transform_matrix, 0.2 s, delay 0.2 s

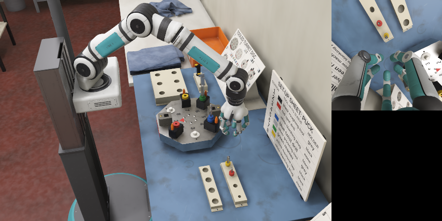R 609 -310 205, -1 1 -100, -10 99 2, 34, tips 0 -25 147, 24 -7 147, 15 20 147, -14 20 147, -24 -8 147. Base. Camera 245 -1310 1192, 7 77 -64, 99 -15 -6
matrix: -0.995 -0.103 -0.007 0.609 -0.103 0.995 0.015 -0.310 0.005 0.015 -1.000 0.205; gripper: 0.034; thumb: 0.000 -0.025 0.147; index: 0.024 -0.007 0.147; middle: 0.015 0.020 0.147; ring: -0.014 0.020 0.147; little: -0.024 -0.008 0.147
base: 0.000 0.000 0.000

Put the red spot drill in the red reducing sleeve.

matrix: -1.000 -0.004 -0.002 0.590 -0.004 1.000 0.005 -0.387 0.002 0.005 -1.000 0.148; thumb: 0.000 -0.024 0.147; middle: 0.016 0.021 0.147
